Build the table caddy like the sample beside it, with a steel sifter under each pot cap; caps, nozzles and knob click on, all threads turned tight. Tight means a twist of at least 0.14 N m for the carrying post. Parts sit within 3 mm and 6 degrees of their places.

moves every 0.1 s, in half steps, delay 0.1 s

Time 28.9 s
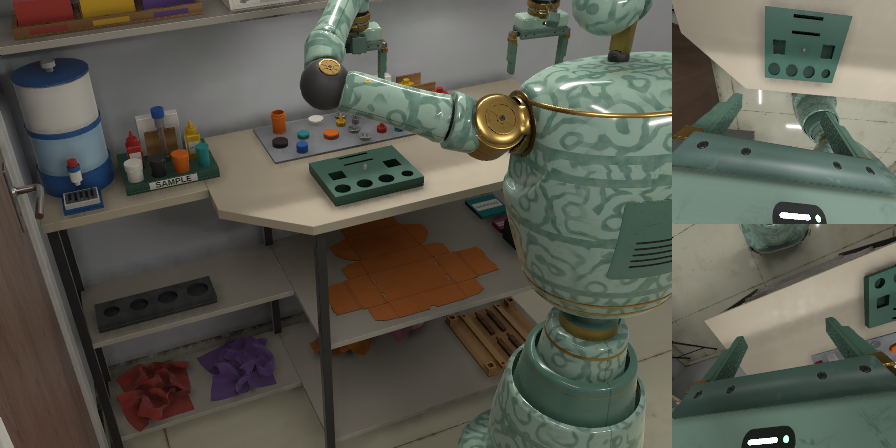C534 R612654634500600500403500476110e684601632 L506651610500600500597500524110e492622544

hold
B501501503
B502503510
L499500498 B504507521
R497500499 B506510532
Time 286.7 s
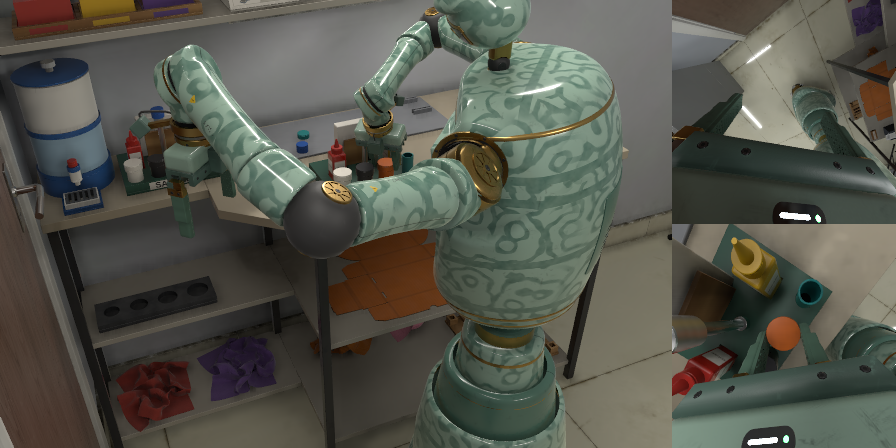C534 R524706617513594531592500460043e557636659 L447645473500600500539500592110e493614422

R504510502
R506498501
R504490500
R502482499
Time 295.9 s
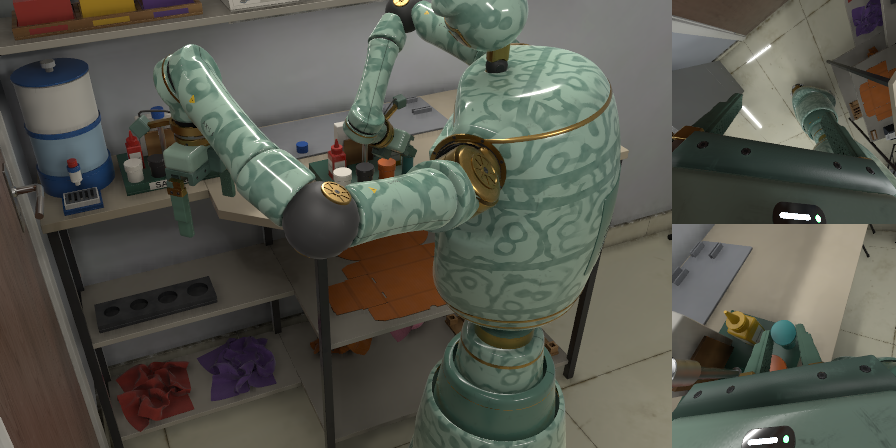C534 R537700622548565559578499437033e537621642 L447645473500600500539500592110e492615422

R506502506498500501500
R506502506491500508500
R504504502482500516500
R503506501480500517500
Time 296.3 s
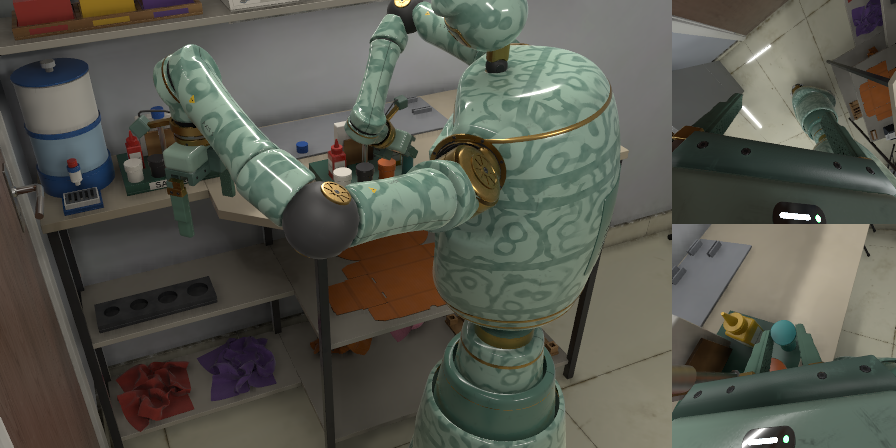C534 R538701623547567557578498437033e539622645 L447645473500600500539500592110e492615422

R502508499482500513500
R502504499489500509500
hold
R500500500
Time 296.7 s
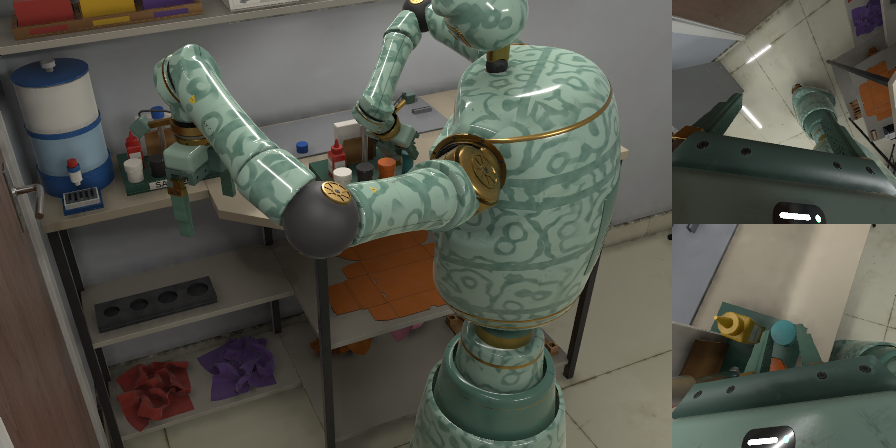C534 R538702623540578548578498438033e548624652 L447645473500600500539500592110e492615422

hold
hold
R502506499
R502512499e500518504
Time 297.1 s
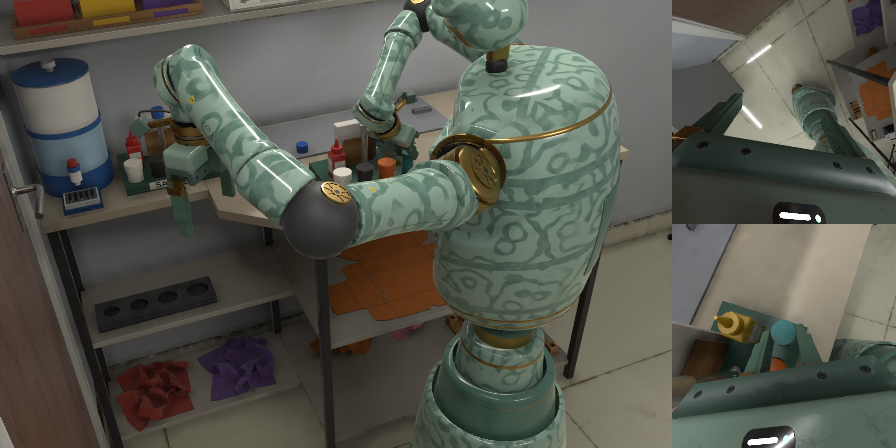C534 R538702623539579548578499438033e548624652 L447645473500600500539500592110e492615422

R503514501e499518503
R504516502e503518505
R505518504e502514503
R505520504e507518507
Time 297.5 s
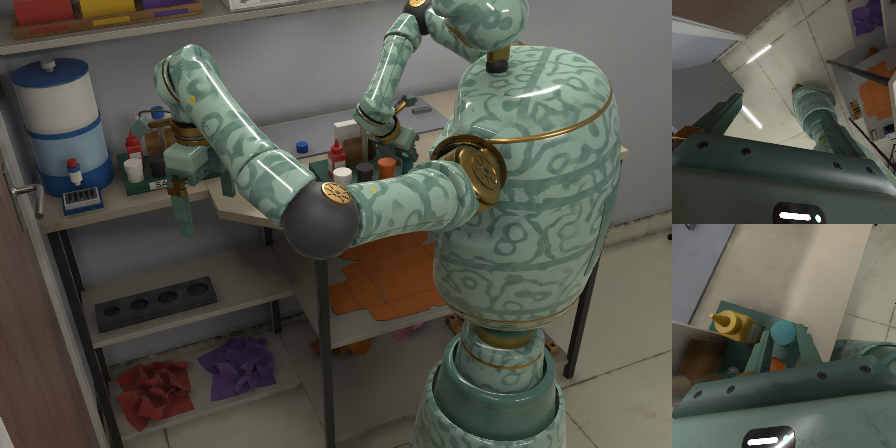C534 R538703623540578549578499438033e547626652 L447645473500600500539500592110e492615422

Re507518507
hold
hold
hold
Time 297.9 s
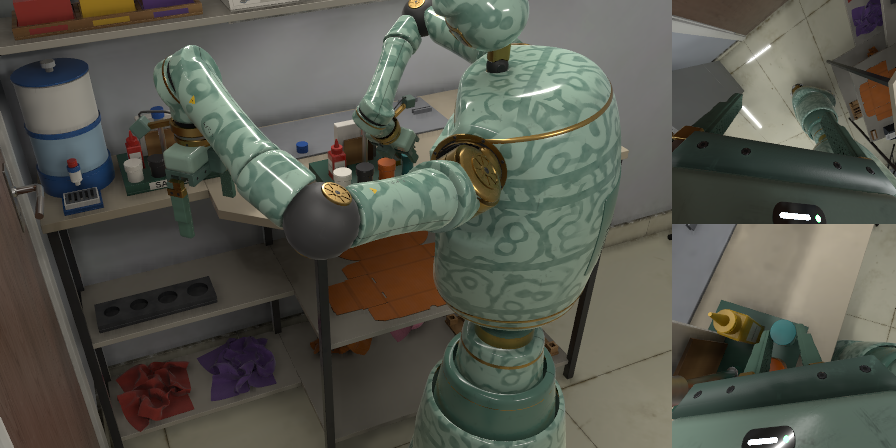C534 R538704623540578549578499438033e547627652 L447645473500600500539500592110e492615422

R504504502
R504492502
R503482501
R501476497
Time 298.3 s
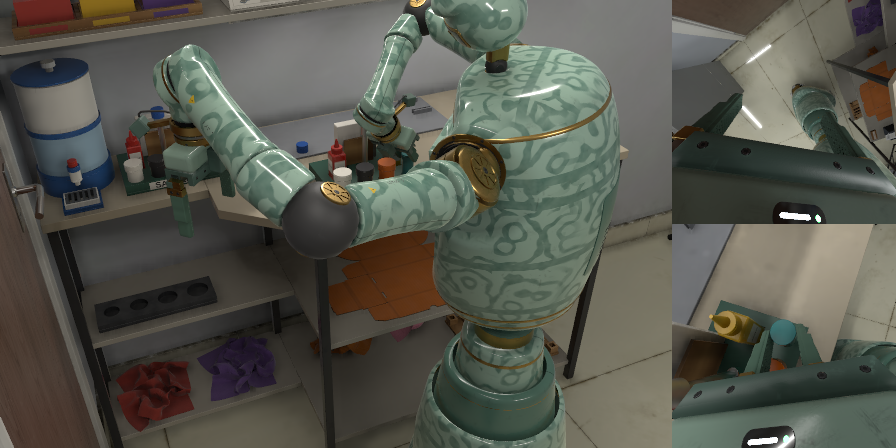C534 R538703623539579548578499438033e548626653 L447645473500600500539500592110e492615422

R500482496
R501490497
R501494497
hold
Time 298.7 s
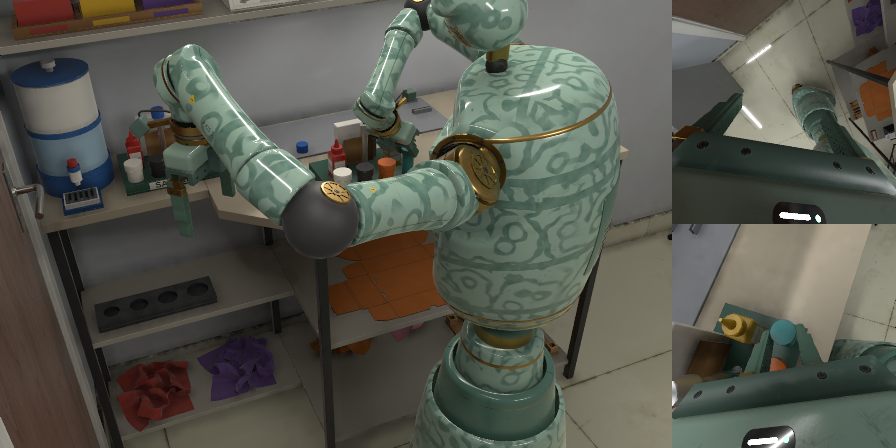C534 R538700623539578548578499438033e548623652 L447645473500600500539500592110e492615422

hold
R502500499
R502502499
R502510499
R502518499
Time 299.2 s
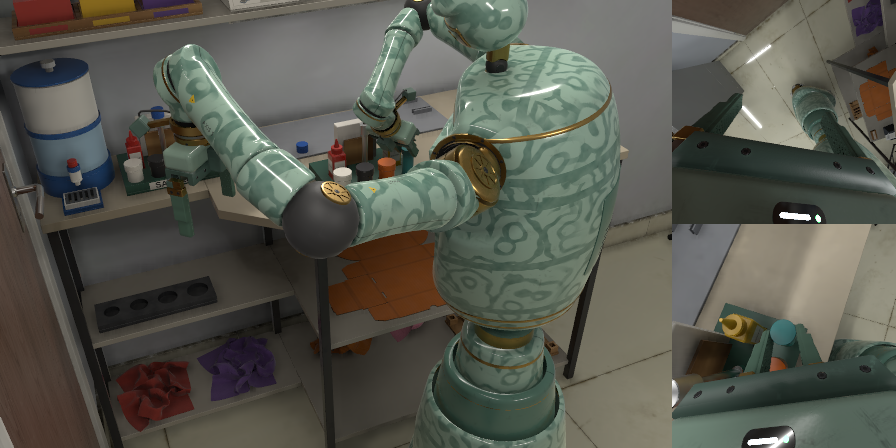C534 R538700623539578548578499438033e548623652 L447645473500600500539500592110e492615422

R502520499
R502516499499500498510
R501508497499500498507
hold
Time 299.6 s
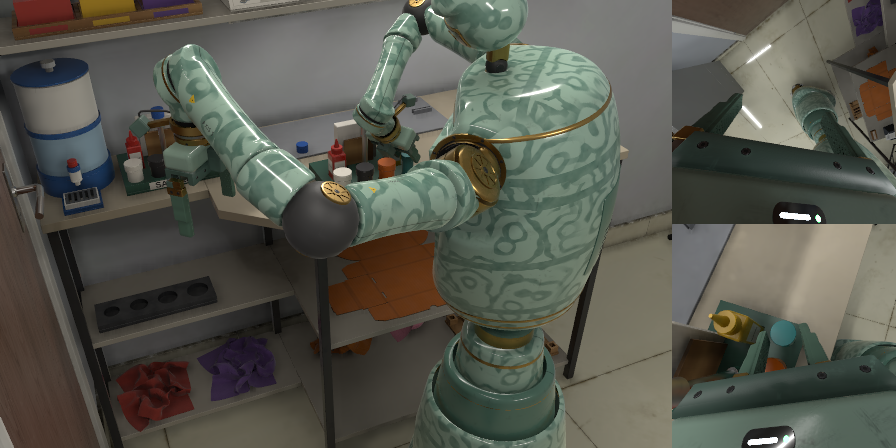C534 R538704623540578548578498438041e547626652 L447645473500600500539500592110e492615422

hold
R501496502
R499480503
R495458503498498501500
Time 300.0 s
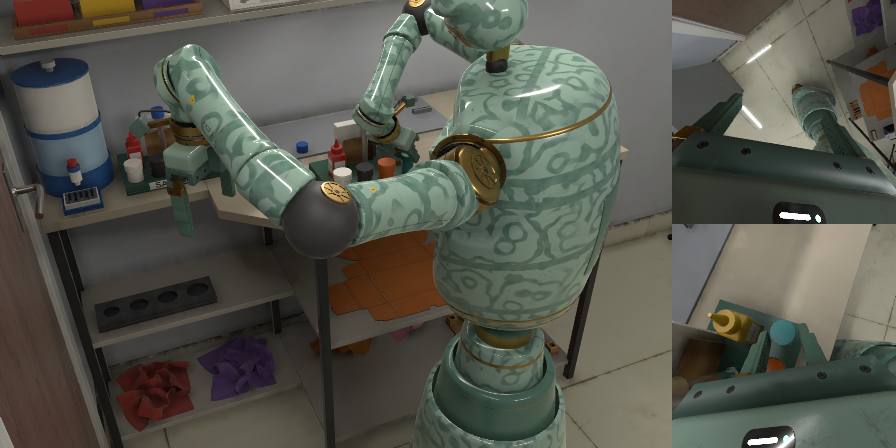C534 R538703623540578548578498438040e547626652 L447645473500600500539500592110e492615422

R480436513498494504500e526458508
R462424526496488505500
R444426539493482504500
R430434547493478504500
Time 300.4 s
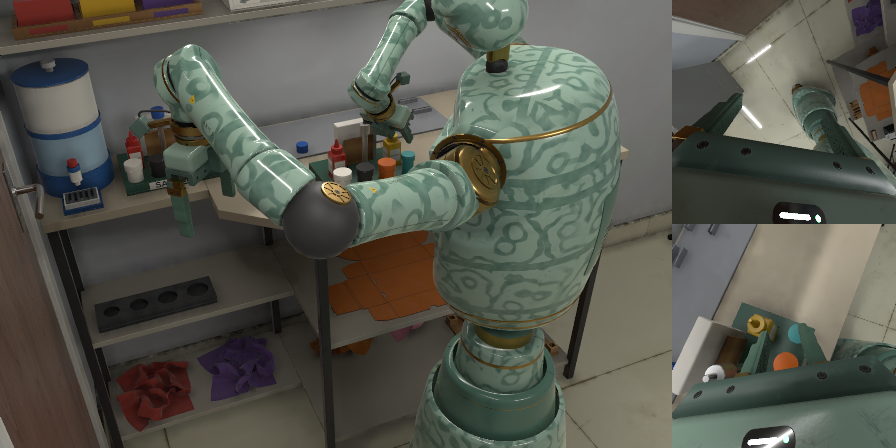C534 R532690627535580548582499443040e552618653 L447645473500600500539500592110e492615422

R419454555491474505500
R412474559490470506504
R408494561489468505500e506552517 Le500500500
R407510562489468505500
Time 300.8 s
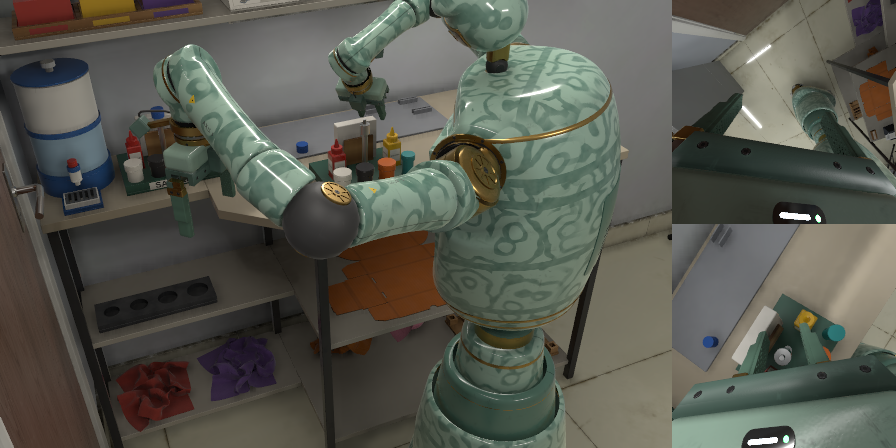C534 R514681638522585548592498460044e557617656 L447645473500600500539500592110e492615422

R408524561490470506500
R410532560490470506500
R415544557490470504500
R420554554490470504500
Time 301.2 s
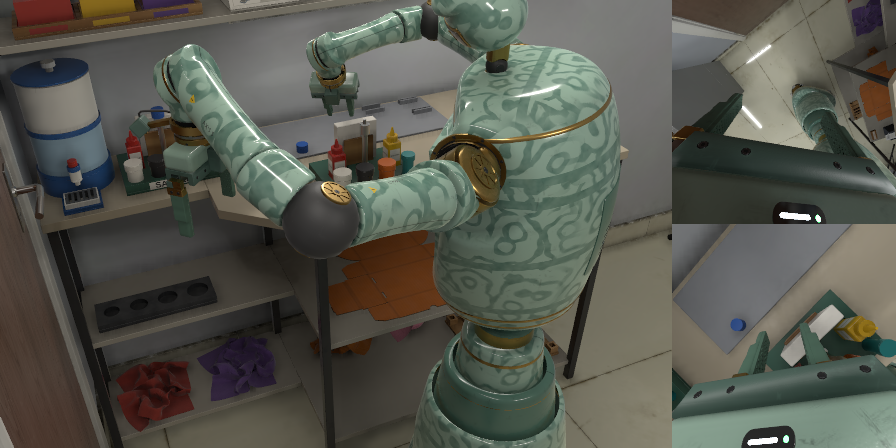C534 R495686650510589544598498481044e556631658 L447645473500600500539500592110e492615422

R424566552490472504500
R428572547490474504500
R431574545490476504500
R435570540490478504500
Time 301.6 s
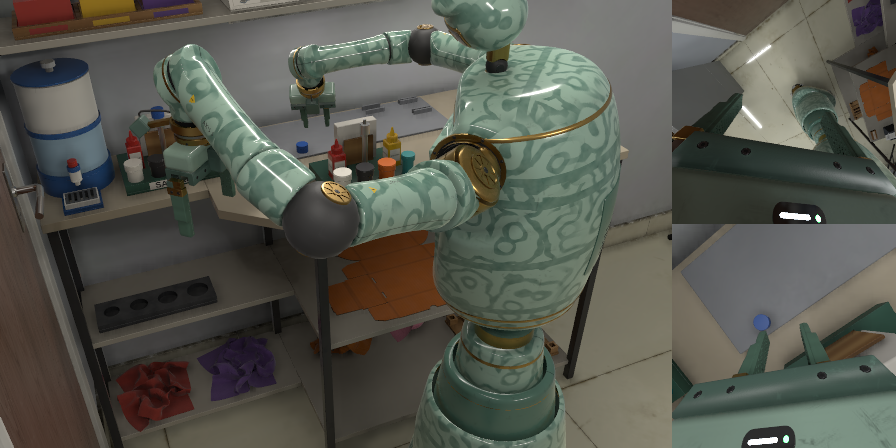C534 R479699661502593538600498500044e551645655 L447645473500600500539500592110e492615422

R452560529494482501500
R471546518497488502500
R486526508
hold
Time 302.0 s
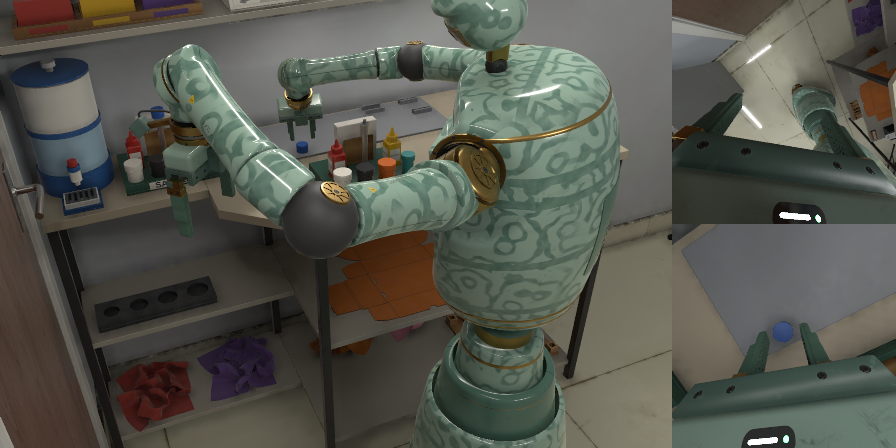C534 R470710667497594534599499510044e545653650 L447645473500600500539500592110e492615422

hold
hold
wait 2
R501500497
hold
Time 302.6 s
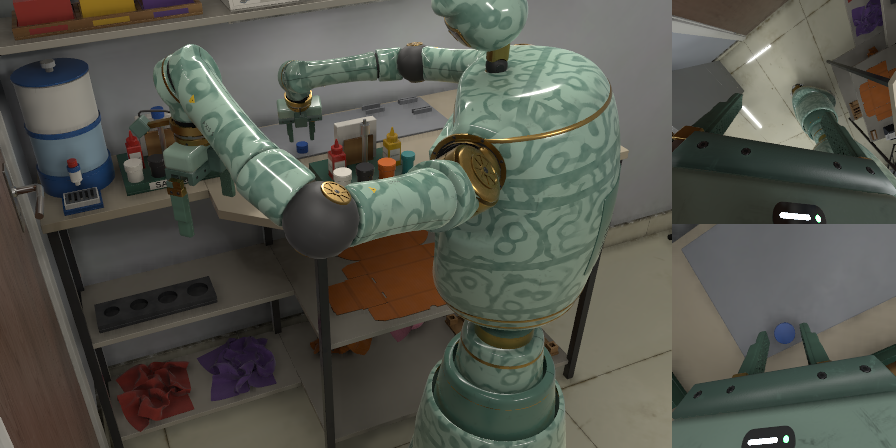C534 R470711667497594534599500511044e545653649 L447645473500600500539500592110e492615422

hold
hold
R502514499
R502528499
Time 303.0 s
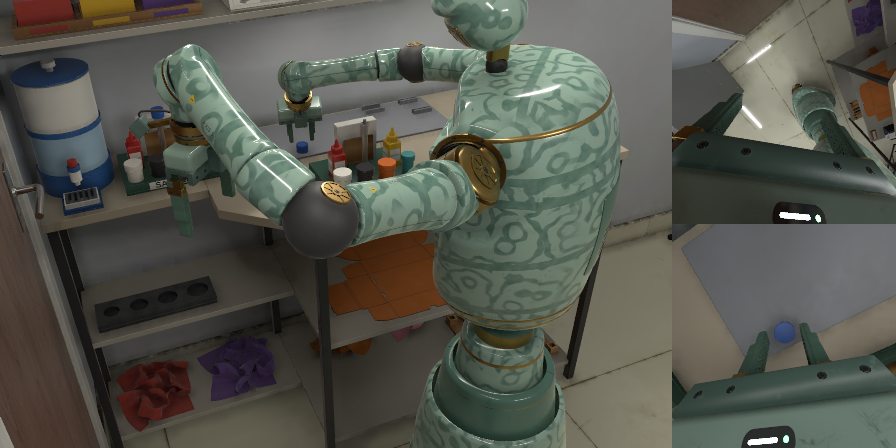C534 R470711666496594534599500511044e545653649 L447645473500600500539500592110e492615422

R502534499
R502528499
R502518499
R502508499
